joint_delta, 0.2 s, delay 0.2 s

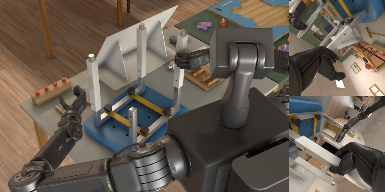R joints 60 68 -68 106 140 -26 -148, 570 -194 293, 90 33 -28, -36 93 -5, 24, tips 13 17 105, 18 54 105, 4 54 105, -10 54 102, -23 52 92. L joints 53 61 -78 102 -70 -21 46, 626 229 239, 99 15 3, -15 99 5, 43, tips 12 -11 105, 17 -67 105, 3 -67 105, -10 -67 102, -24 -69 92. Torso joints 703. Base. Camera -461 513 1203, 66 -36 -66, -47 -88 1

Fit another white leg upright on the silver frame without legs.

R354461609471465490452485t499515496i500494498m500496499r500498499l500498499 L500500500500500500500501t500500500i500500500m500500500l500500500 B500500500
